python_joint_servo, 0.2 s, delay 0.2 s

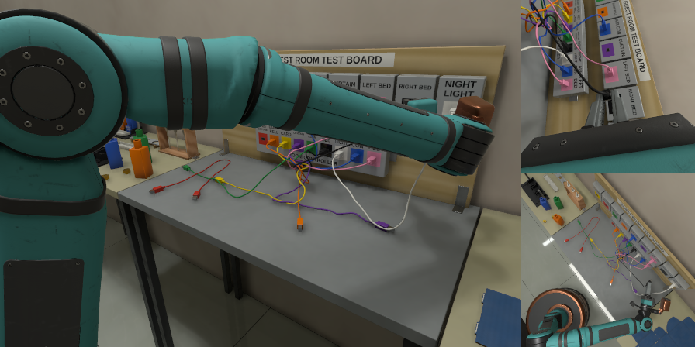R joints 12 10 100 94 71 -23, 844 55 258, 51 86 -5, -1 6 100, 14. Camera 208 -393 446, 47 79 -39, 85 -53 -5
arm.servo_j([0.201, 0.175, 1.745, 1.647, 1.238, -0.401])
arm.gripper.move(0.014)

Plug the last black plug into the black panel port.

arm.servo_j([0.152, 0.239, 1.671, 1.737, 1.107, -0.372])
arm.gripper.move(0.000)
